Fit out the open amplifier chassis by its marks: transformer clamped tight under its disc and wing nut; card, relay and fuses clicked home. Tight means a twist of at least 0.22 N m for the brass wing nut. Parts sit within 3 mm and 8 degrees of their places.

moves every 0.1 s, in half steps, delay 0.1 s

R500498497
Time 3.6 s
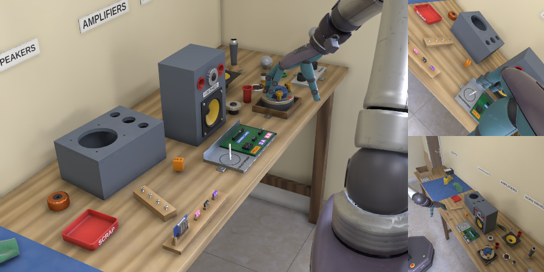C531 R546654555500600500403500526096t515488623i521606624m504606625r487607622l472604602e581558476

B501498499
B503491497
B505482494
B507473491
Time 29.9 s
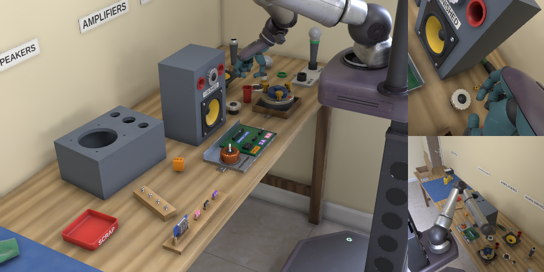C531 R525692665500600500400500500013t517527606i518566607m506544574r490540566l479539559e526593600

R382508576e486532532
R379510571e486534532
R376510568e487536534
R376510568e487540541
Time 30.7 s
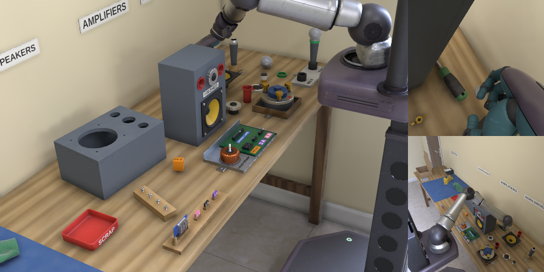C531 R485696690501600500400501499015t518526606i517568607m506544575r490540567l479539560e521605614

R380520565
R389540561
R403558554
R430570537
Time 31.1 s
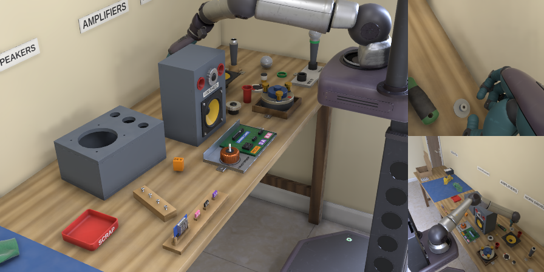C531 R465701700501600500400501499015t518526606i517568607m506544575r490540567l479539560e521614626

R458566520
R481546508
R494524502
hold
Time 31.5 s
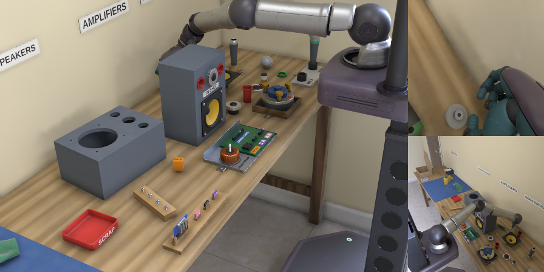C531 R458711704501600500400501499015t518526606i517568607m506544575r490540567l479539560e522625635

hold
hold
R503524500e501524504
R506550501
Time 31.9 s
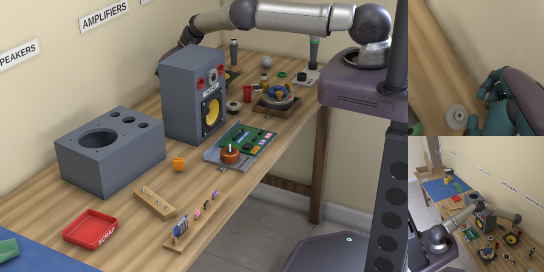C531 R457712704500600500400500499015t518526606i517568607m506544575r490540567l479539560e522627635

R508568501
R507568503
R506556501
R503540500t500505501i500496501
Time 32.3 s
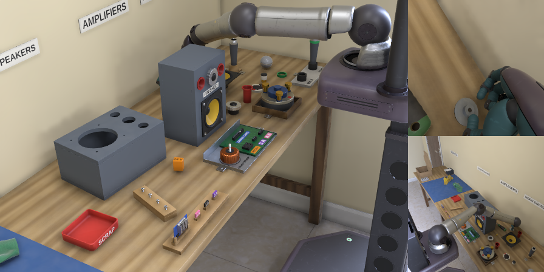C531 R458723704500600500400500499015t518526606i517568607m506544575r490540567l479539560e523634637

R503522500
R503510500t500504500i500495500
Rt500502500i501495500
Rt500497500i501495500
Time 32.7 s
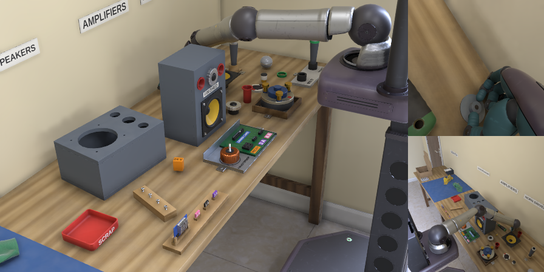C531 R458726704500600500400500499009t518530607i518564608m506544574r490540567l479539560e523636638

Ri501495500
Rt500497500i500495500
Ri500495501
hold
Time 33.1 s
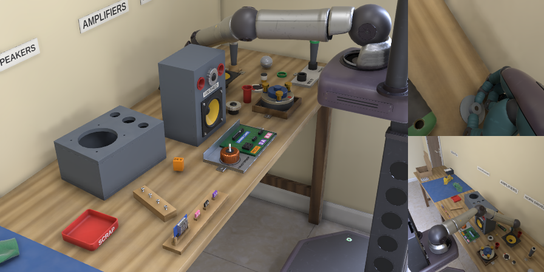C531 R458726704500600500400500499009t517527607i518557608m506544574r490540567l479539560e523636638

Rt500502499i500499499r500500499l500500499
Rt500506498i500498498m500500498r500500498l500500498
Rt500509497i501495497m500500497r500500497l501500497
Ri501494497r500500497
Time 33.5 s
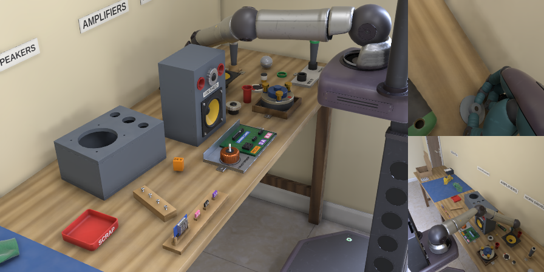C531 R458726704500600500400500499006t518529606i518557607m506544574r490540565l478539559e523636638

Rm500500497r500500497l501501497
Rm500500497r500500497
Rt500504497m500500497r500500497l500500498
Rm500500497r500500497l500500498
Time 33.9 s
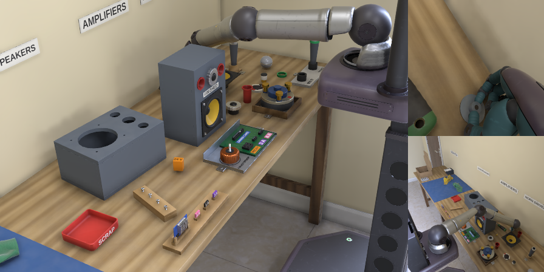C531 R458726704500600500400500499005t518531607i518558608m506544570r490540562l479540555e523636638

R502500499
R502490499m500500497r500501497l500501498
R502472499
R502440499m500500497l500501498
R504408499i502492495m500500497r500501498
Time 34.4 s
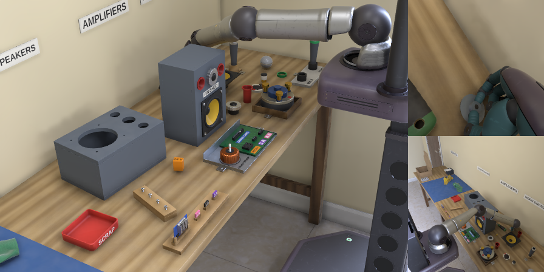C531 R458725704500600500400500499005t518532607i518559608m506544566r490540558l479541553e523635638

R514384492
R527376483e489416454
R558392464500498500500t499503497m500501499r499502499l500501499e488416438
R588418448500494500500
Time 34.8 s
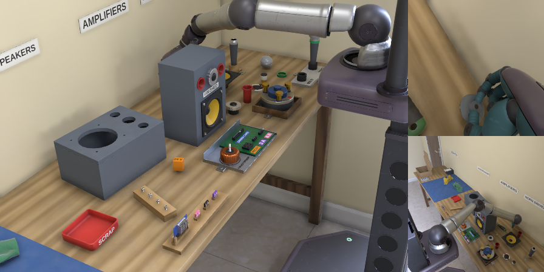C531 R460708703500600500400500500004t518532607i519559608m506544563r490541556l478541551e521623633

R610450434499492498500
R623470428499490498500
R628484425499490498500
R630490423499488498500e506452447
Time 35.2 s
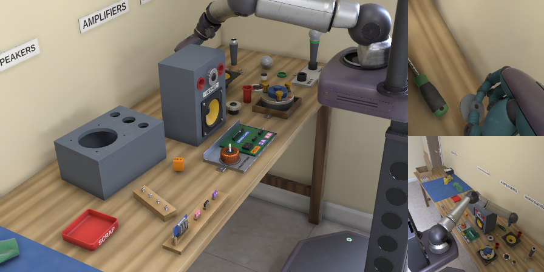C531 R475697694500600501400500496005t518532606i519559608m506545562r490543556l478542551e521610620

R630490423499488498500e508458448
R630490423499488498500e508464453
R630490423499488498500e510464459
R630490423497488500500e511466468
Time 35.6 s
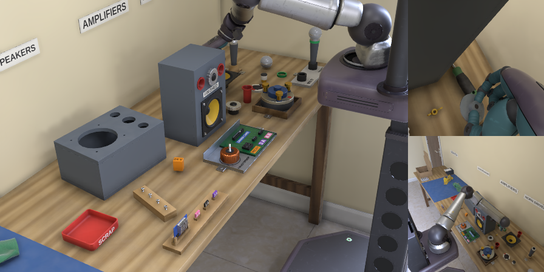C531 R496695682500600501401500490005t518532606i519559608m506545562r490543556l478542551e522602611

R630490423499488498500e511470470
R626490421499490498500e512472475
R616492411499490498500e511474468
R602494399497488500500e512474458
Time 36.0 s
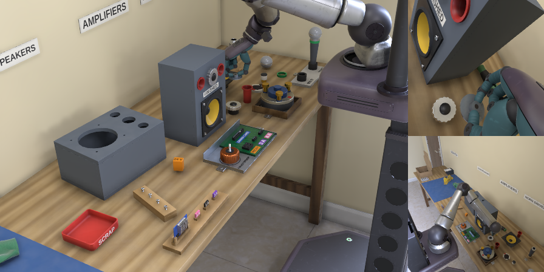C531 R517694669500600501401500484005t518532606i519559608m506545562r490543556l478542551e524596605

R575496381499488498500e519474433
R547498369500488500500e526472408
R510502361500490500500e537470383
R481506362499490498500e551470371
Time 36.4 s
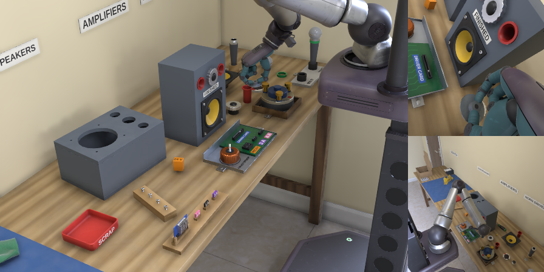C531 R531693651500600501402500478005t518532606i519559608m506545562r490543556l478542551e527591595

R458506363e566468365
R446506367e579466369
R441506368e587468377
R438508370e592470391
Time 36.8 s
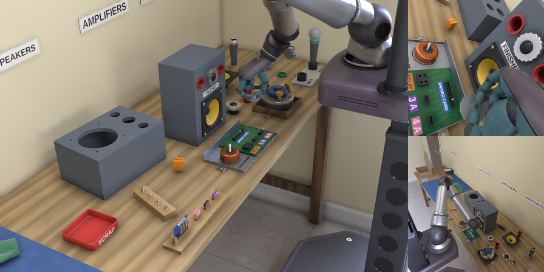C531 R525694628500600500404500474005t518532606i519559608m506545562r490543556l478542551e537586574

R437508368e594474404
R436512371e587482419
R441528378e567504428
R447548390e539530438
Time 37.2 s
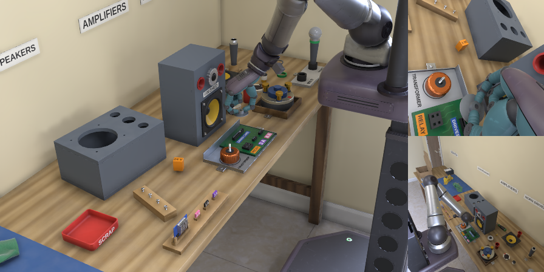C531 R513696604501600500404501474005t518532606i519559608m506545562r490543556l478542551e554582554

R463564423t498502498i501491494e510554449
R479566456
R493548483
hold
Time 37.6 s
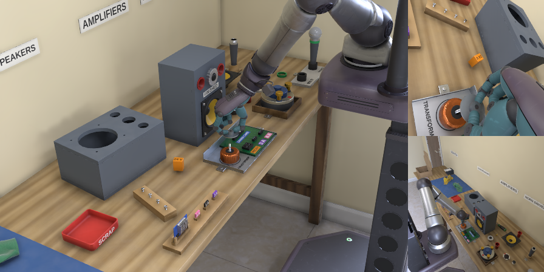C531 R507705591501600500404501474005t518532606i518559608m506545562r490543556l478542551e555588548

hold
hold
hold
R503500500
R501504502
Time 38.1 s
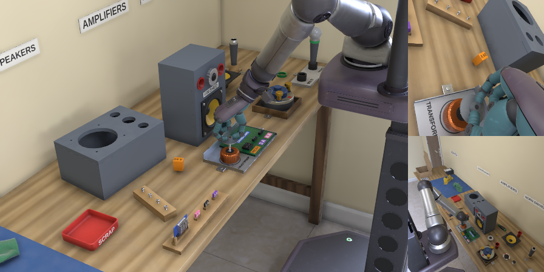C531 R507708591500600500404500474005t518532606i518559608m506545562r490543556l478542551e554591547

R501508502
R500510503
R500512503
R500512503
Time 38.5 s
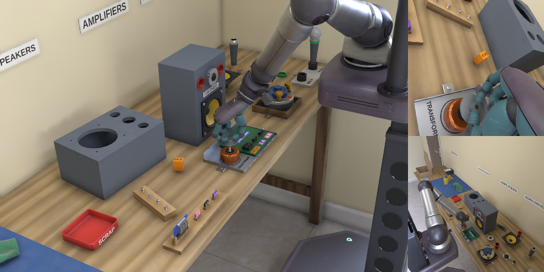C531 R507710591500600500404500474005t518532606i518559608m506545562r490543556l478542551e553593547

R501514502
R501514502
R503514500
R503514500
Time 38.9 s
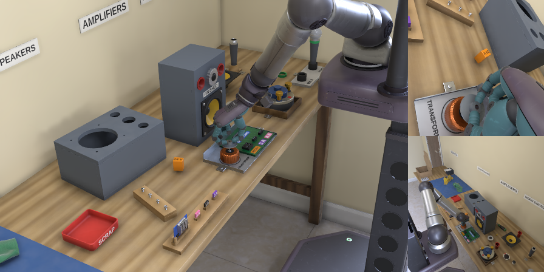C531 R506712591500600500404500474005t517531606i518559608m506545562r490543556l478542551e552596547

R503514500
R501512502
R501512502
R501512502
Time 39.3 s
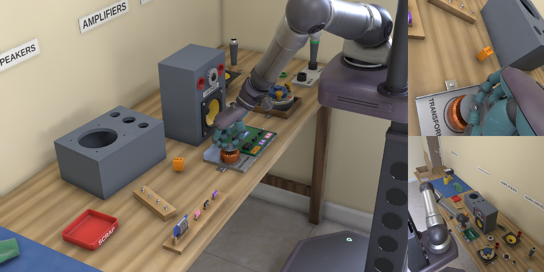C531 R506714591500600500404500474005t517531606i518559608m506545562r490543556l478542551e551597546

R501514502e497522492
R501514502
R503512500
R503508500
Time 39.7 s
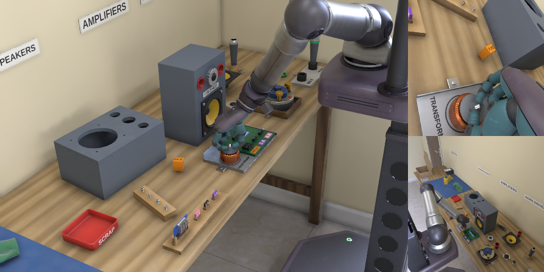C531 R506717591500600500404500474005t517531606i518559608m506545562r490543556l478542551e550601545

hold
hold
R501502502t499502499i501493497
R501504502t500501500i501498499
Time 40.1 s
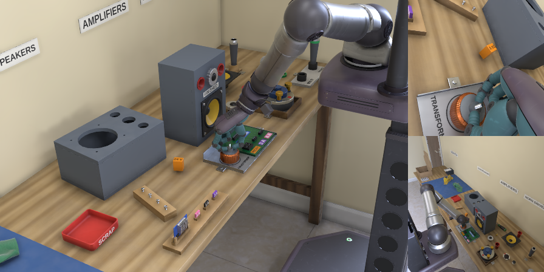C531 R506718591500600500404500474005t517531607i518559607m506545562r490543556l478542551e550602545

R501502502t500499500i500501500
R501500502t500496500i500503500
R503486500t499494500i499505500
R503468500t499492501i498510500m500499505r500498504l500498503
R505436507500496500500t500497500i499508500m500499506r500499504l500499503e521438512
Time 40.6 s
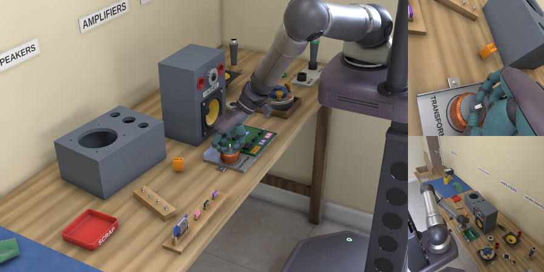C531 R506717591500600500404500474010t517528607i518561607m506545562r490543556l478542551e550601546

R510412515500490500500t501502500i500502500m500501507r500498507l501498506e526418523
R527408545500484500500m500500506l501499503e509424537
R543422575500480500500m500500505r500500504l501498503e482446554
R558450603500476500500m500499504r500500502l501499503e446482570
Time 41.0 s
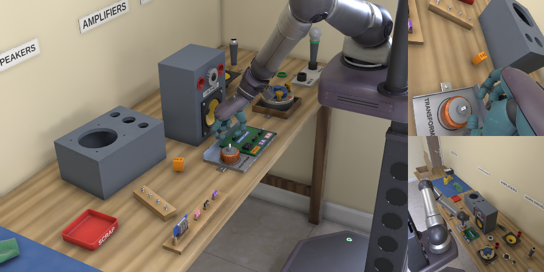C531 R509704595500600500405500468014t518527607i518567607m506544571r490540563l478540556e552588551

R565472616500474500500r500500502e421510582
R569486623500474500500r500500502e408530594
R570490624500474500500r500500502l500500501e405540608
R573492625497474500500e407544622
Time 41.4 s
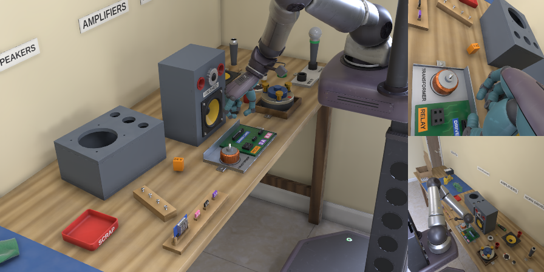C531 R518699614500600501411500454012t518528607i518566607m506543574r490541565l479539559e538591566

R571492626497472500500e414544632
R570492627499472498500e427548639
R564492626500472500500e441548642
R548494630500474500500e454548640
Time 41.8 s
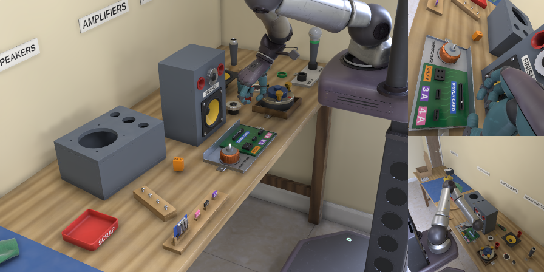C531 R528697632500600500418500443012t518528607i518566607m506543574r490541566l479539559e528596583

R524498632500474500500e468546635
R485504628500474500500e479542613
R447508616500474500500e487538590
R413512595500474500500e493532566
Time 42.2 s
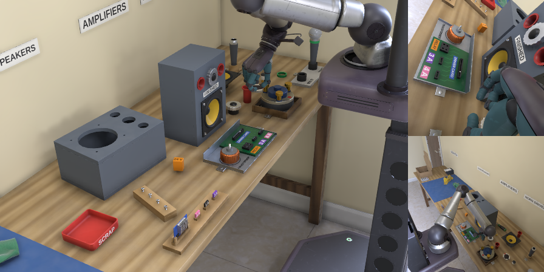C531 R533697653500600500428500431012t518528607i518566607m506543574r490541566l479539559e521604605

R392514579500474500500e494534551
R380516565500474500500e494538541
R375518559501474502500
R378530552501474502500
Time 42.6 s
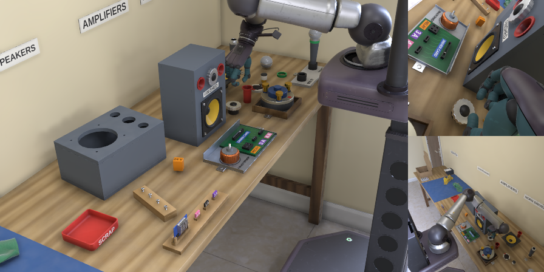C531 R514700669501600499441500419012t518528607i518566607m506543574r490541566l479539559e520612617

R389544544501476502500
R416556527501482502500
R448558512501488502500
R475542503
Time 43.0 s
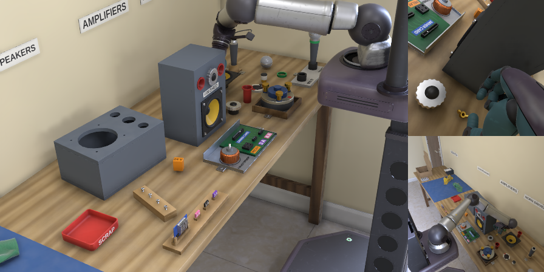C531 R498706676501600500451500413012t518528607i518566607m506543574r490541566l479539559e520618623

hold
hold
hold
R502500499
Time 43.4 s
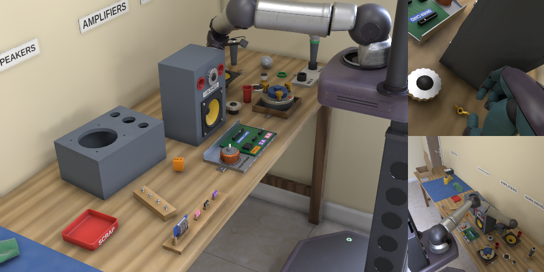C531 R495711676500600500453500412012t518528607i518566607m506543574r490541566l479539559e520622625

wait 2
R500524497
R500550493
R500570493
R500570493
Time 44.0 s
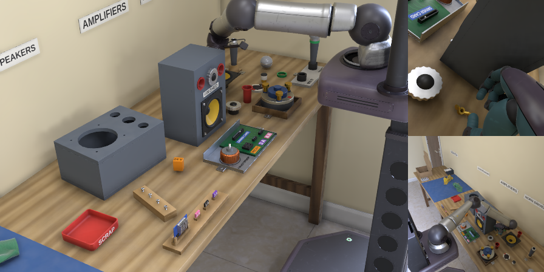C531 R494715676500600500453500412012t518528607i518566607m506543574r490541566l479539559e520624626

R502556496
R502538499t499505500i500495501
R502522499
Rt500504500
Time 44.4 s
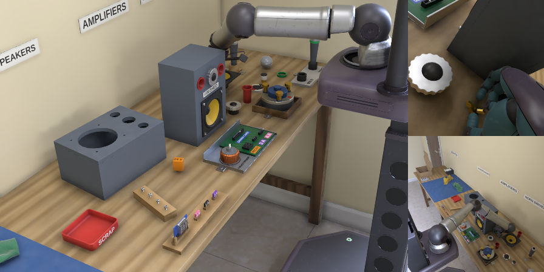C531 R494725675500600500453500412011t518528607i518566608m506543574r490541566l479539559e520630627

Ri501494500
Rt501501500
Rt500502500i501494500
Ri500499500
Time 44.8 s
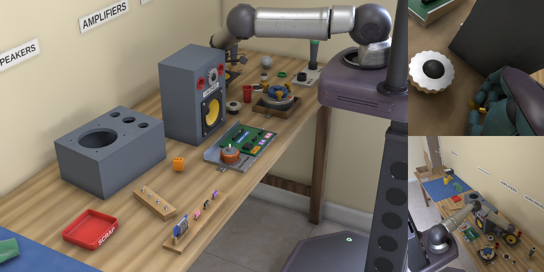C531 R494726675500600500453500412004t518532607i518559608m506543574r490541566l479539559e520630627

Rt500501498i500497498r500500499
Rt501504497i501495497m500500497r500500497l500501498
R502494503t501506496i502493496l501500497
R502482503i501494497m500500497r500500497l501501497
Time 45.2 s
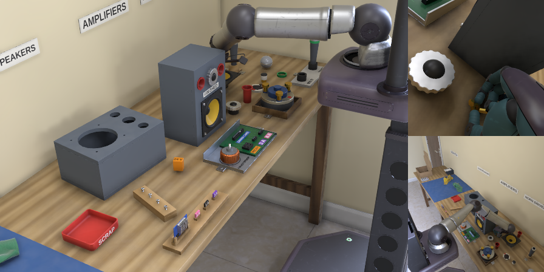C531 R494726675500600500453500412003t518533606i518557607m506543573r490541565l479539559e520631627

R504456502t500507498i501492497m500500497r500500497l501501497e498482490
R505426504m500500497
R514400500500504500500t500507497m500500497r500500497l500500498
R531384495500508500500m500500497l500500498
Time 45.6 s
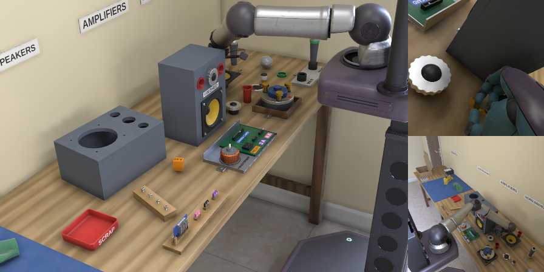C531 R494721675500600500453500412001t518534606i519556608m506544569r490541561l479540555e519628626

R558392481500518500500i501492495m500500497r500501497l500500498
R588418465500532500500
R612448448498542501500m500500497r500501497l500501498e503436439
R627468440498548501500e506448442
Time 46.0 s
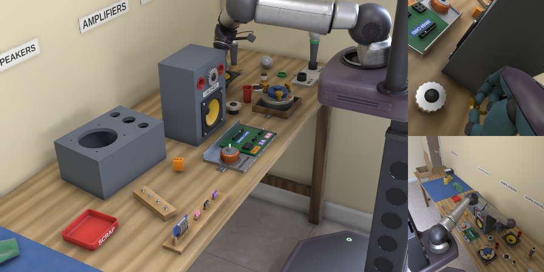C531 R504702672500600501443500418001t518534606i518556608m506544565r490541558l479540553e520611617

R629478433499550498500e507456444
R627482423499550498500m500501499r500501499l500501499e510454444
R609484408499550498500e512456433
R583488388499550498500e518454411
